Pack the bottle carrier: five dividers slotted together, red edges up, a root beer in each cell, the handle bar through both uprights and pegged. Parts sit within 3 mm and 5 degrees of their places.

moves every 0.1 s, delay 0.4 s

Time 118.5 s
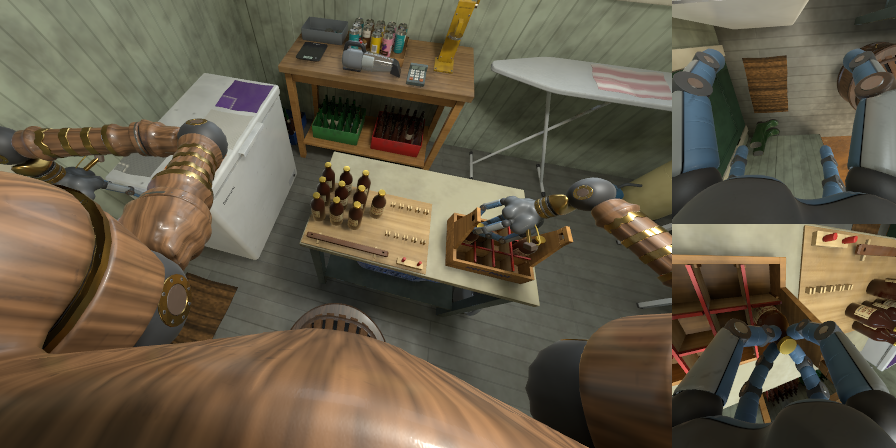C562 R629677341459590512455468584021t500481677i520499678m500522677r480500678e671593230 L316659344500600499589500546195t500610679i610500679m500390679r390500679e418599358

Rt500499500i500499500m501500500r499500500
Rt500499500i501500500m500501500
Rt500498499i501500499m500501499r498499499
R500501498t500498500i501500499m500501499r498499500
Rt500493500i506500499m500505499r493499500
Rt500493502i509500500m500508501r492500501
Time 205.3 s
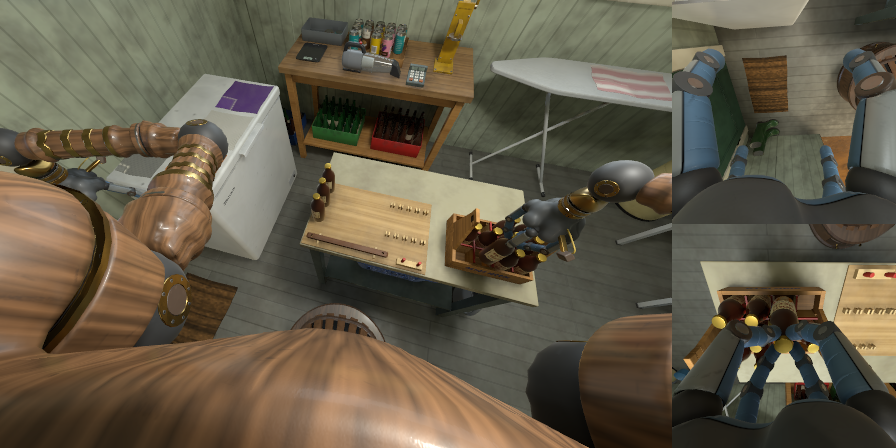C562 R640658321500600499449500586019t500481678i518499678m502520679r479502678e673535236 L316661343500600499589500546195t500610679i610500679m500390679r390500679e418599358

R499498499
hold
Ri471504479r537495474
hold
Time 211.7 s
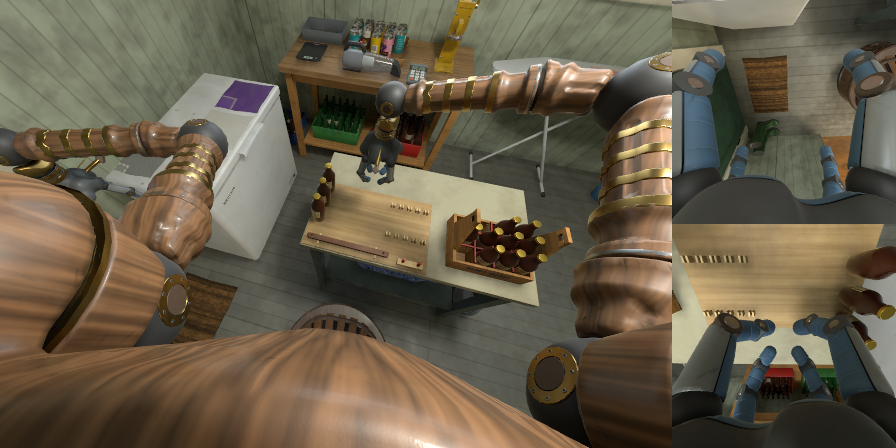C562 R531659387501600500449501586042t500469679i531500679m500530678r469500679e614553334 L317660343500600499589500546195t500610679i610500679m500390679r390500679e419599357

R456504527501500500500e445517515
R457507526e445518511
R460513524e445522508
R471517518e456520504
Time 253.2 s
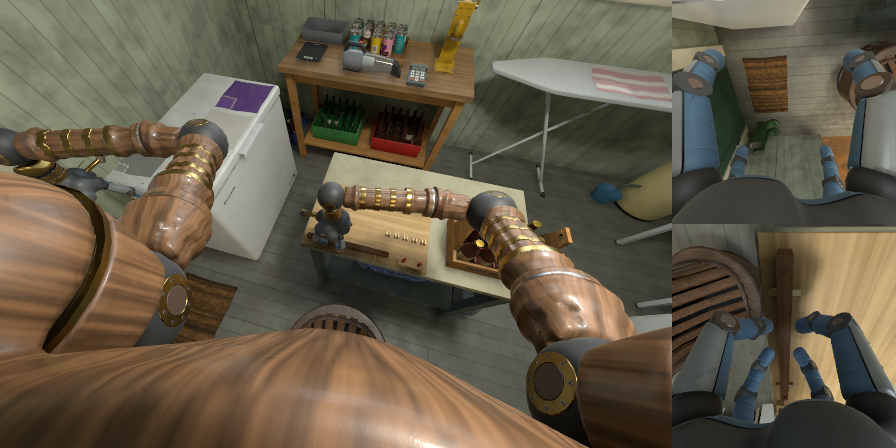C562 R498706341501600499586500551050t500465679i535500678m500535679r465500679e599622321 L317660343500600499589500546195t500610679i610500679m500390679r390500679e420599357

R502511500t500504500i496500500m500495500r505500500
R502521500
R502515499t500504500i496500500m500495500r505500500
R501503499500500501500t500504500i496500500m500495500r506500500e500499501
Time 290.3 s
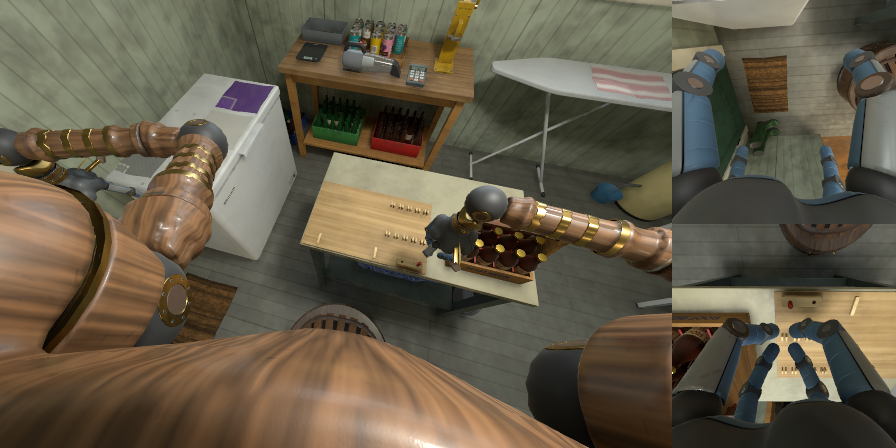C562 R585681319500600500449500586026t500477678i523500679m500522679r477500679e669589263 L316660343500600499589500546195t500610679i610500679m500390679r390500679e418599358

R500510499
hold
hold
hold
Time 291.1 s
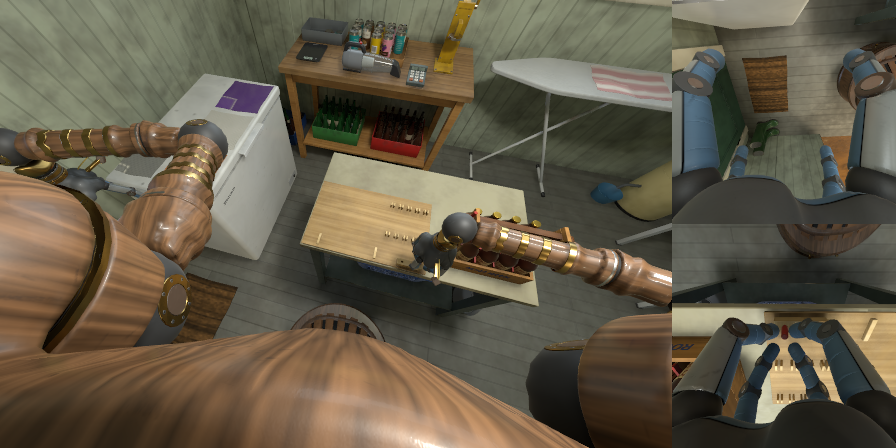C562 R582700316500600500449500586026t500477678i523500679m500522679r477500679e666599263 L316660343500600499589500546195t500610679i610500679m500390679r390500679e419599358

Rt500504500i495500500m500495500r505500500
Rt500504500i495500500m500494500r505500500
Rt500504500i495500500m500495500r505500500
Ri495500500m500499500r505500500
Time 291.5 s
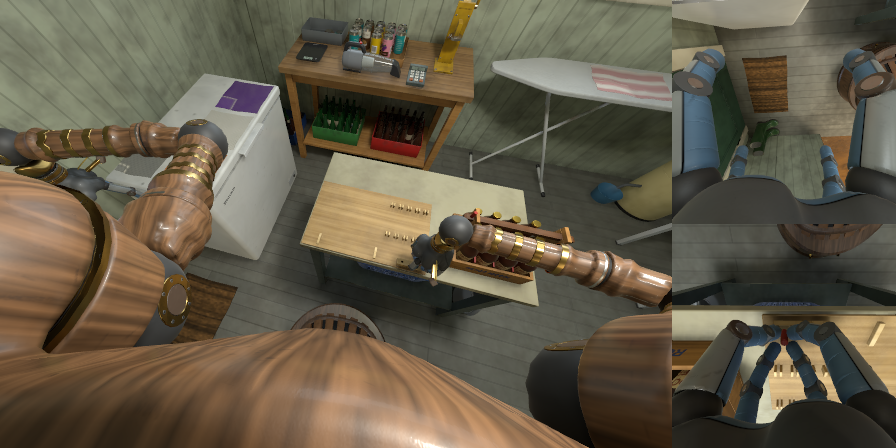C562 R582705317500600500449500586015t500481678i518500679m500516679r481500679e665601263 L316660343500600499589500546195t500610679i610500679m500390679r390500679e418599358

Rt500501499i498500499m500497498r502500499
Rt500504498i493500496m500491495r507500496
Rt500508495i487499492m500485492r512500492
Rt500510494i484500490m500483490r515500491
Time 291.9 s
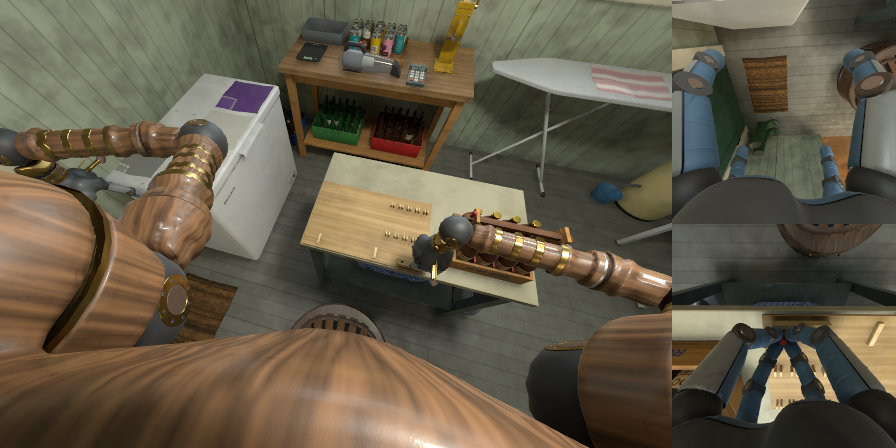C562 R582704317500600500449500586009t500485679i514500680m500513680r486500680e665601263 L316661343500600499589500546195t500610679i610500679m500390679r390500679e419599358

Rm500484491
R501497499
R501487499
R501475499e505485503
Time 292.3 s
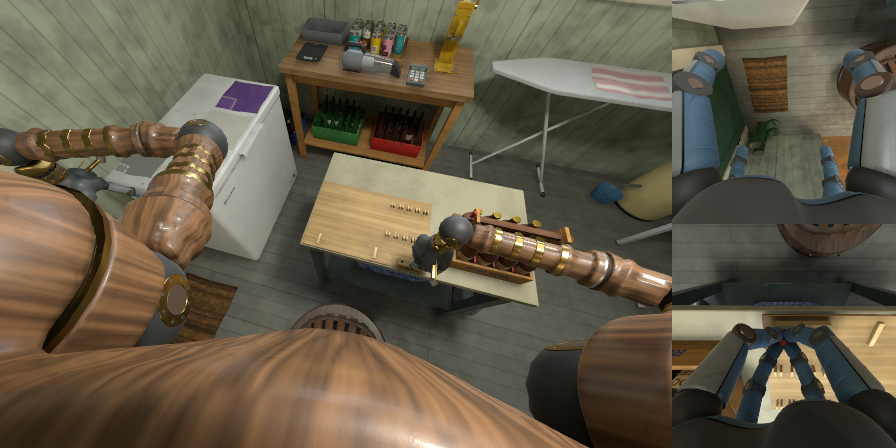C562 R582704317500600500449500586007t500485678i513500679m500512679r487500679e665601263 L316660343500600499589500546195t500610679i610500679m500390679r390500679e418599358

R506463499500500501500e509475500
R513455498
R524454498500500501500
R532457497500500502500
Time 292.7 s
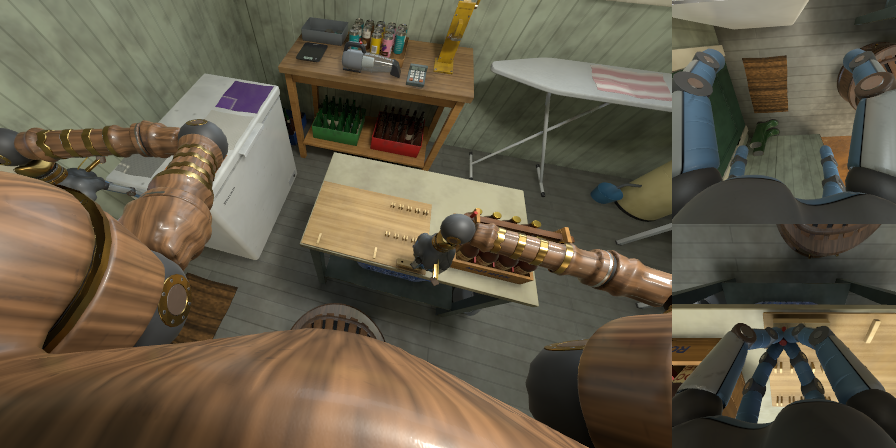C562 R582699317500600500449500586006t500485678i513500679m500511679r487500679e666598263 L316660343500600499589500546195t500610679i610500679m500390679r390500679e418599358

R535459497500500502500
R536460497
R539463498500500501500
R542466498500500502500e505464463
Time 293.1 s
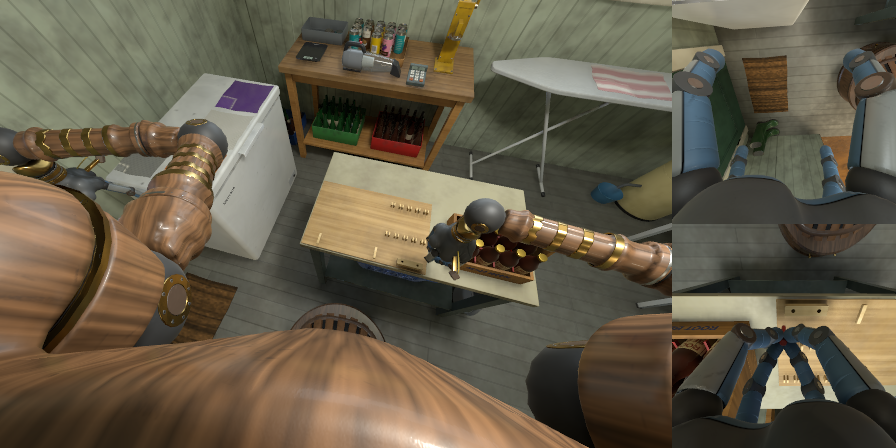C562 R591679316498600500449499586006t500485678i513500679m500511679r487500679e672582254 L316660343500600499589500546195t500610679i610500679m500390679r390500679e418599358

R545470498e503466464
R548474498
R549479499
R551483500
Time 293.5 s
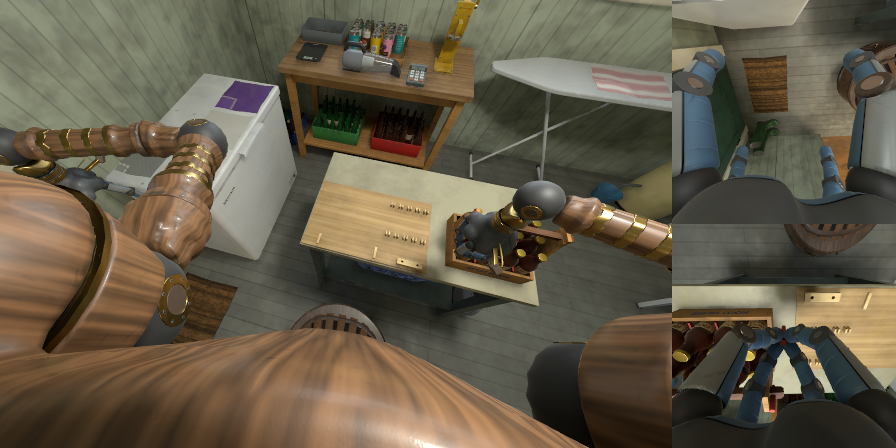C562 R605664316497600501449498586006t500485678i513500679m500511679r487500679e676570243 L316660344500600499589500546195t500610679i610500679m500390679r390500679e418599358

R552486499500500500500e497487478
R552487499e497489482
R552487499e497490486
R551487499e498493488
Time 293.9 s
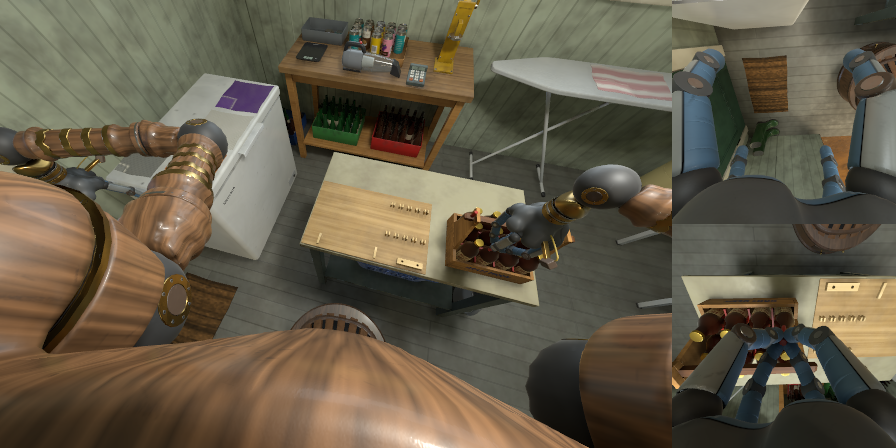C562 R629652316495600501449497586006t500485678i513500679m500511679r487500679e675556224 L316660344500600499589500546195t500610679i610500679m500390679r390500679e418599358

R551487499e498493493
R552488499e499494496
R551489503e500498501
R551491507e502500509
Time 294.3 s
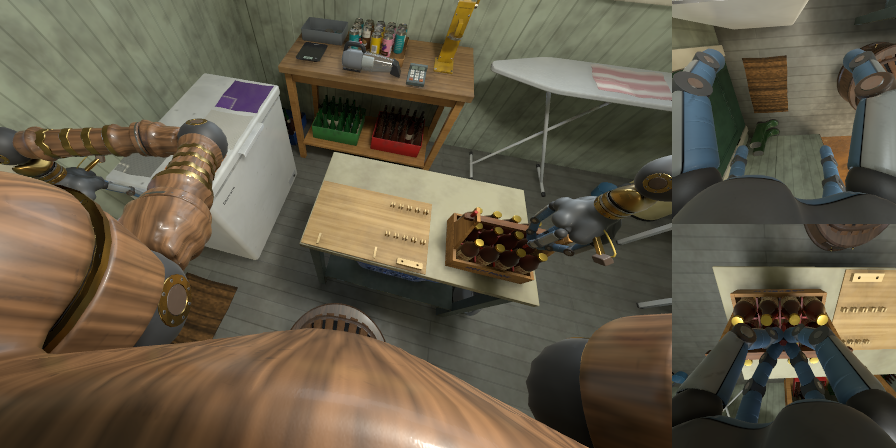C562 R652647316495600501449497586006t500485678i513500679m500511679r487500679e674552216 L316660344500600499589500546195t500610679i610500679m500390679r390500679e418599358

R548498514e504505519
R543503520e505507527
R530512517e504511524
R516517510e503513517
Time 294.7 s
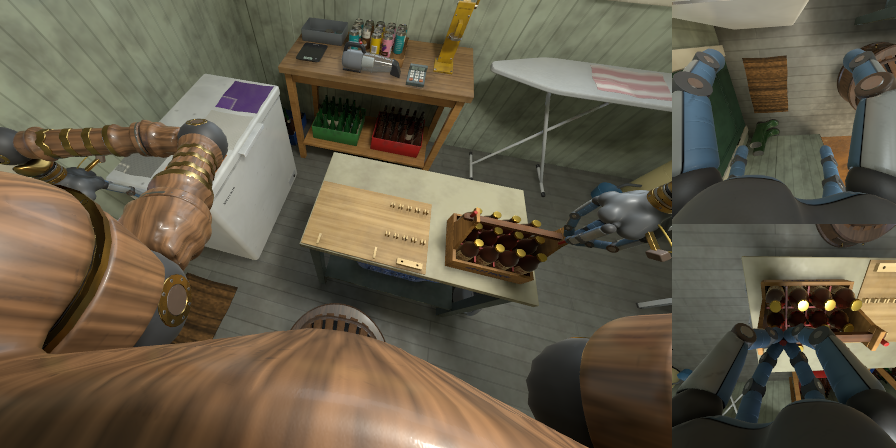C562 R676642318495600501449497586006t500485678i513500679m500511679r487500679e674550215 L316660344500600499589500546195t500610679i610500679m500390679r390500679e418599358

R505513503e501508507
R500506500501500499500
R498502499
hold
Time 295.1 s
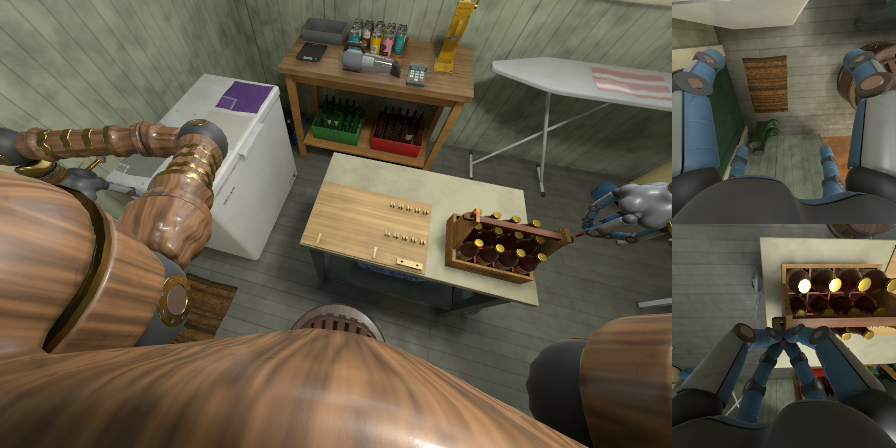C562 R690648325494600500449497586006t500485678i513500679m500511679r487500679e675556224 L316661343500600499589500546195t500610679i610500679m500390679r390500679e418600357

hold
hold
hold
hold
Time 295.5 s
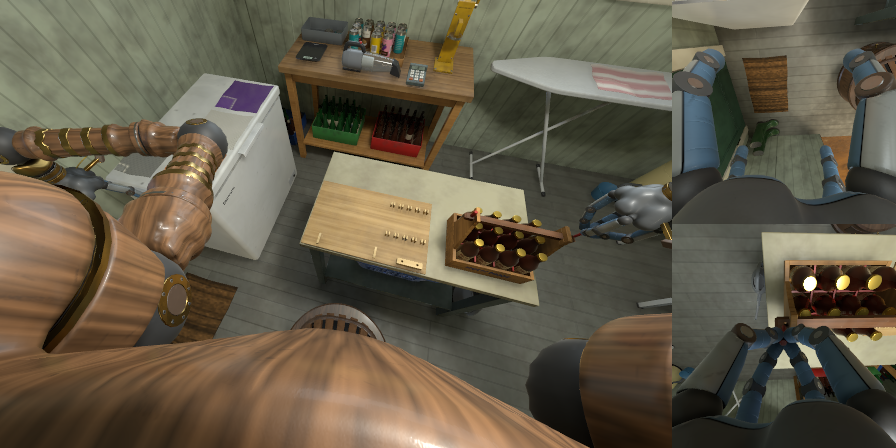C562 R690648326495600501449497586006t500485678i513500679m500511679r487500679e675555224 L316659344500600499589500546195t500610679i610500679m500390679r390500679e418599358

R498498499
R497498499
hold
hold
hold
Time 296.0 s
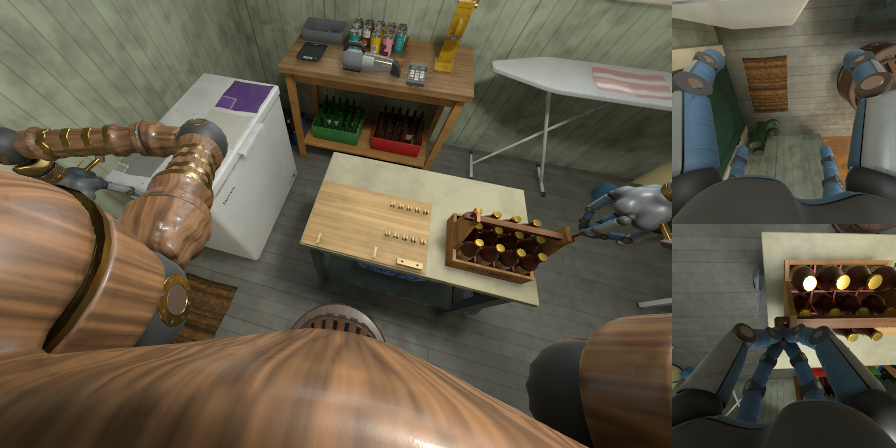C562 R690648326495600501449497586006t500485678i513500679m500511679r487500679e675555224 L316660344500600499589500546195t500610679i610500679m500390679r390500679e418599358

R498502500501500499500
R496506500503500499500
R497508500
R499509499
R499509499500500498500
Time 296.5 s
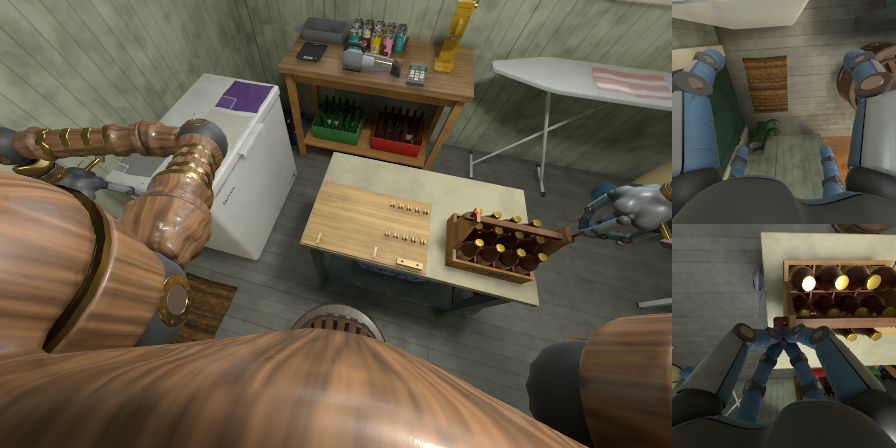C562 R689649326496600502449496586006t500485678i513500679m500511679r487500679e675556224 L316660344500600499589500546195t500610679i610500679m500390679r390500679e418599358

R498508499499500497500m501486492
R497505500499500497500
R497502500500500497500
R498500499500500498500
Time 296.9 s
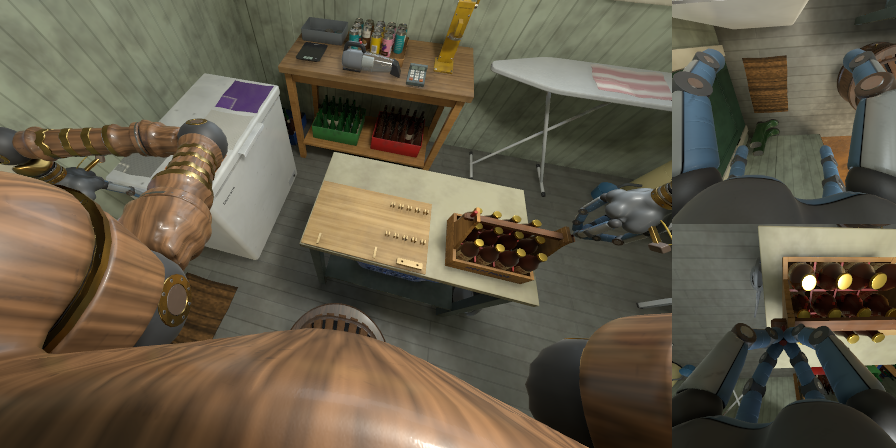C562 R689653326497600503449495586006t500485678i513500679m500511679r487500679e675558223 L316660344500600499589500546195t500610679i610500679m500390679r390500679e418599358

hold
R499499499
hold
Rt500507496i489500494m500489494r511500494
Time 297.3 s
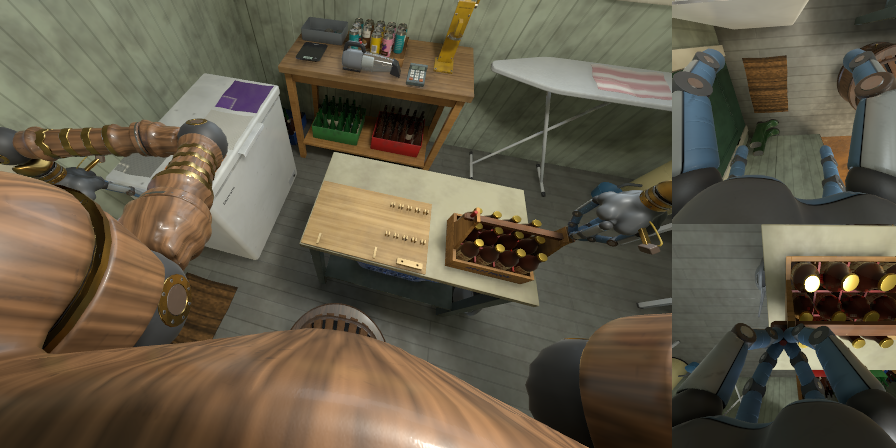C562 R688655326501600502449498586006t500485678i513500679m500511679r487500679e675558224 L316660344500600499589500546195t500610679i610500679m500390679r390500679e418599358

Rt500502499i496500498m500496498r504500498
Rt500499500i501500500m500501500r499500500
Rt500499500i501500500m500501500r499500500
Rt500498500i502500500m500502500r498500500
Rt500498499i502500499m500502499r498500499
Rt500494499i507500499m500507499r494500499
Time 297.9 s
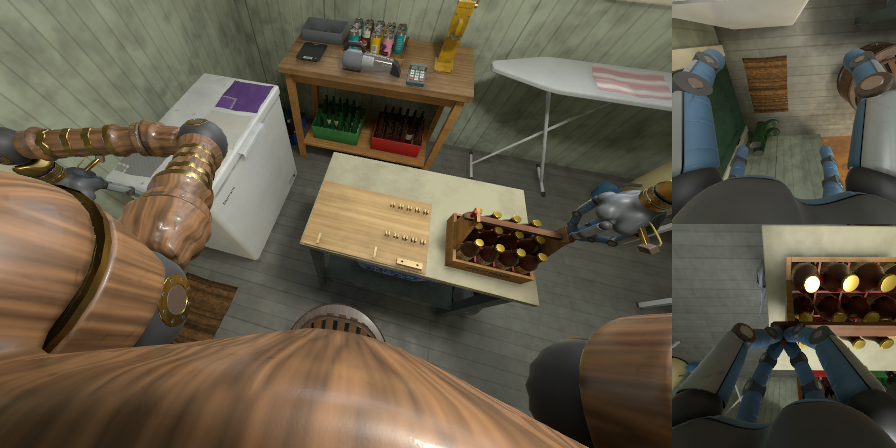C562 R688655326501600502449498586008t500485679i514500679m500512679r486500679e675558224 L316660344500600499589500546195t500610679i610500679m500390679r390500679e418599358

Rt500492500i509500500m500511500r491500500
Rt500494501
hold
hold
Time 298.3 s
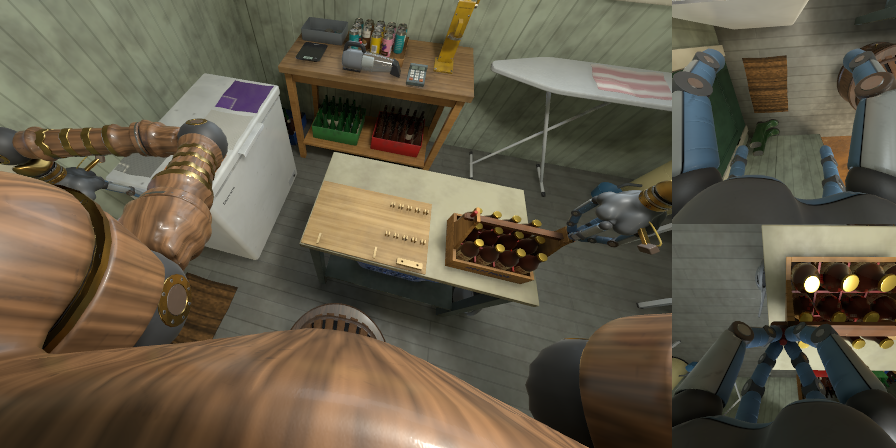C562 R688655326501600502449498586014t500481678i517500678m500515678r483500678e675558224 L316660344500600499589500546195t500610679i610500679m500390679r390500679e418599358

hold
hold
R499498499
hold
hold
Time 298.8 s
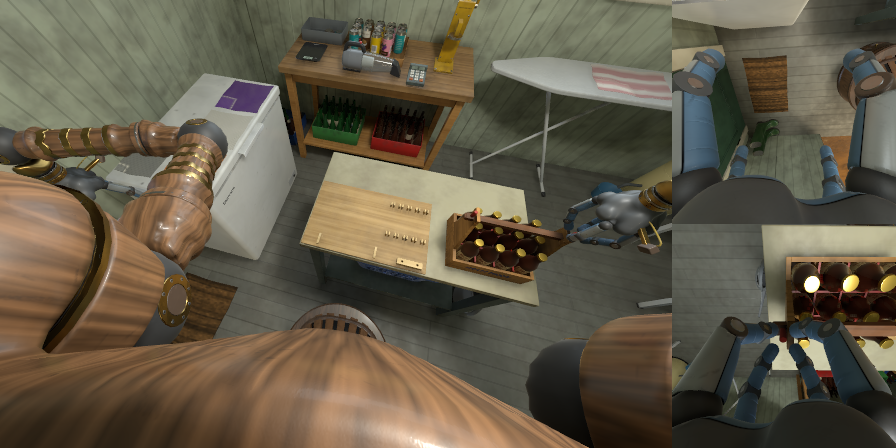C562 R688655326501600502449498586030t500475679i524500679m500525679r476500679e675558224 L316660344500600499589500546195t500610679i610500679m500390679r390500679e418599358

R499497499
R499487499e500489503
R499476498
R494465494
R487459489
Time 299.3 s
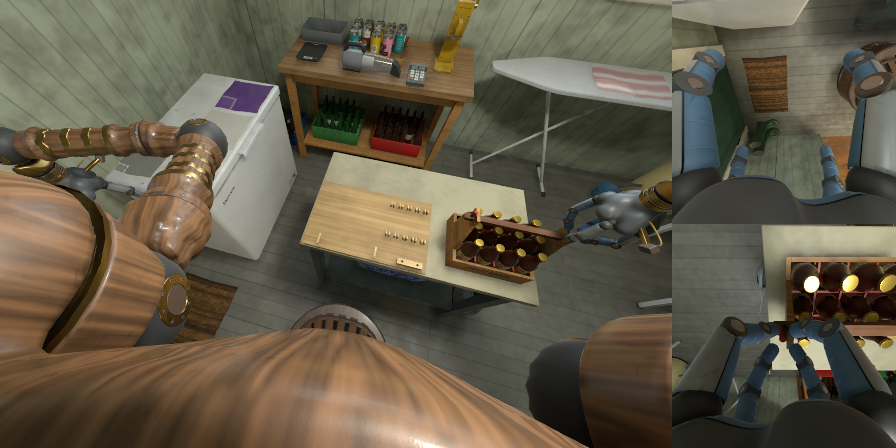C562 R688654326501600502449498586030t500475679i524500679m500525679r476500679e675558224 L316660344500600499589500546195t500610679i610500679m500390679r390500679e418599358

R479459483e495474485
R474467479
R477477481
R484486487
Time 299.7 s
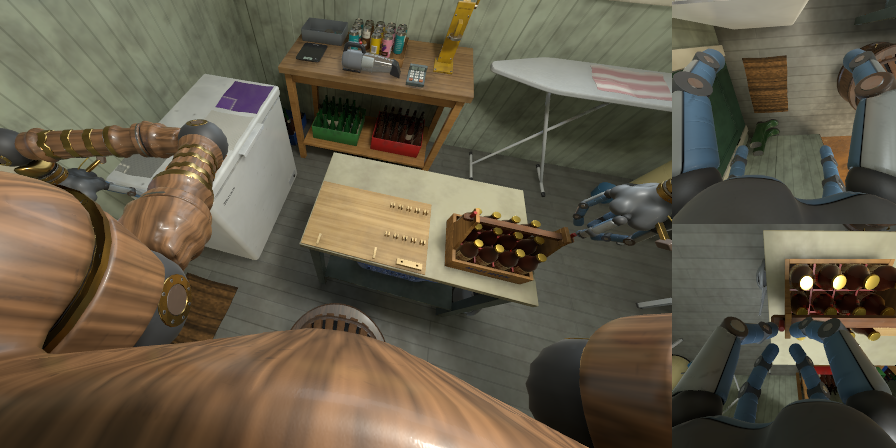C562 R685641324501600503449498586030t500475679i524500679m500525679r476500679e674550220 L316660343500600499589500546195t500610679i610500679m500390679r390500679e418599358

R492494494
R498499498
hold
hold
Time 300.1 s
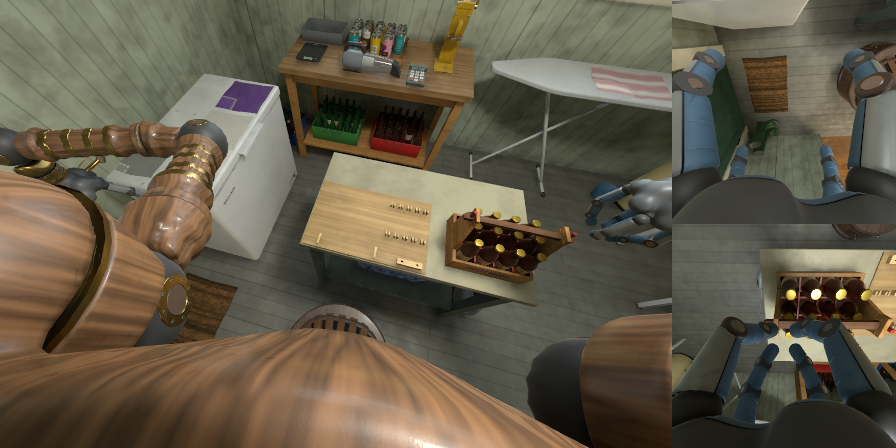C562 R677630318502600503449498586030t500475679i524500679m500525679r476500679e673543213 L316660344500600499589500546195t500610679i610500679m500390679r390500679e418599358

hold
hold
hold
hold
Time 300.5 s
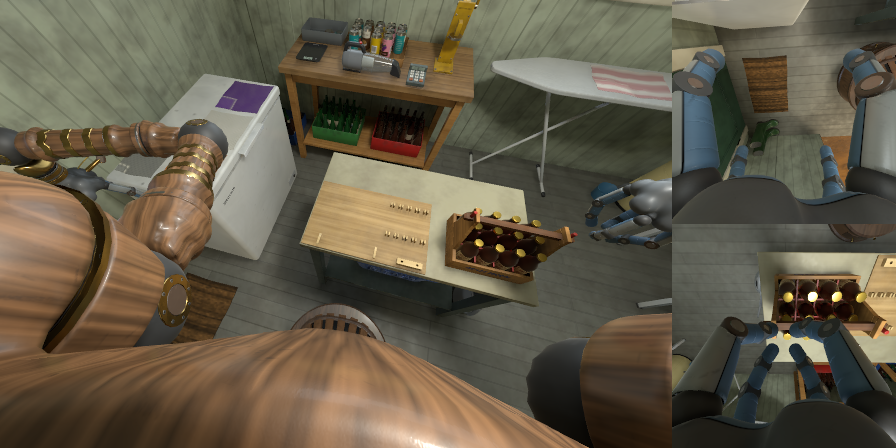C562 R676630317501600502449498586030t500475679i524500679m500525679r476500679e672542211 L316660344500600499589500546195t500610679i610500679m500390679r390500679e418599358

hold
hold
hold
hold
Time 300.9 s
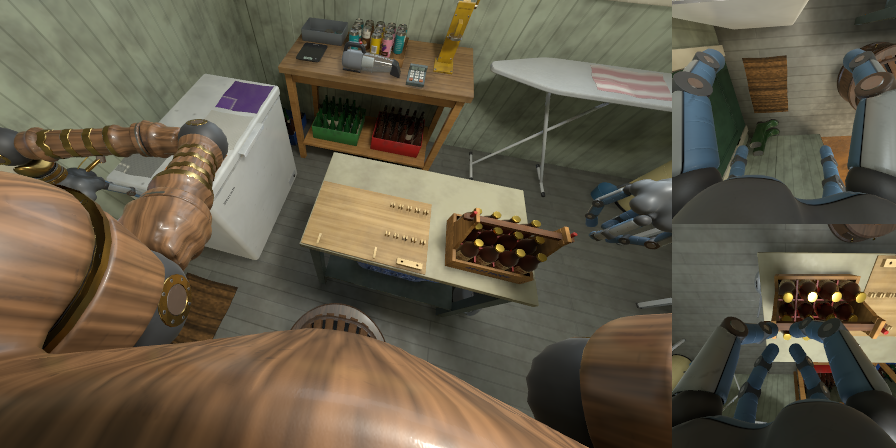C562 R676630317501600502449498586030t500475679i524500679m500525679r476500679e672542212 L316660344500600499589500546195t500610679i610500679m500390679r390500679e418599358

hold
hold
hold
hold
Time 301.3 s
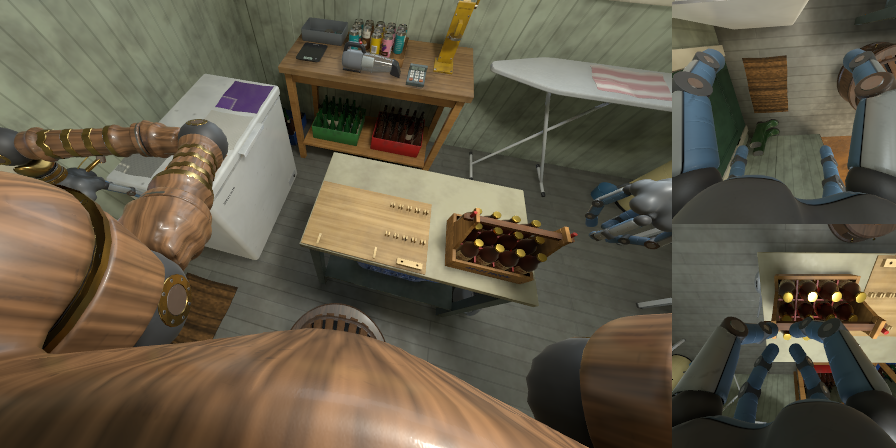C562 R676630317501600502449498586030t500475679i524500679m500525679r476500679e672542212 L316660344500600499589500546195t500610679i610500679m500390679r390500679e418599358

hold
hold
hold
hold
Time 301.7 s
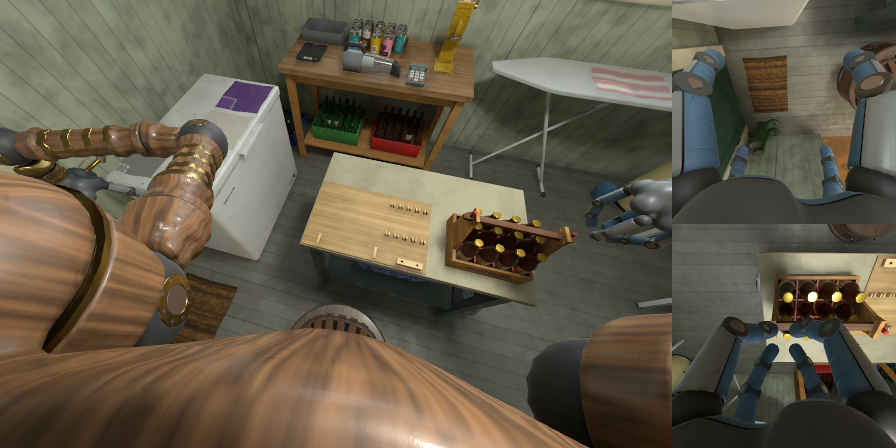C562 R676630317501600502449498586030t500475679i524500679m500525679r476500679e672542212 L316660344500600499589500546195t500610679i610500679m500390679r390500679e418599358

done
